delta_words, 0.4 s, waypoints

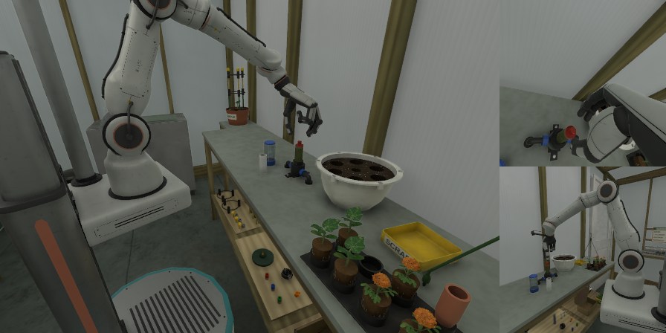R 204 254 926, -1 100 -1, 99 1 -15, 53, tips 21 29 176, 33 103 178, 8 103 178, -14 58 93, -31 55 84. Base. Camera 455, -1 41 91, 100 2 0

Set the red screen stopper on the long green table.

R down 13 away 1 close 30t500514500i500484500m501484500l500500500 B500500500
